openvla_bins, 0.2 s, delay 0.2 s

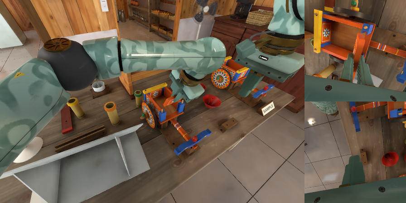R 265 -28 351, 1 71 71, -49 -61 62, 0. L 89 -16 474, -18 44 88, 46 82 -32, 9. Base. Head 0 45. Camera 548, 0 -71 -71

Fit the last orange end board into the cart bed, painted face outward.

128 128 128 128 128 128 0 130 133 134 126 128 128 0 128 128 128 128 128
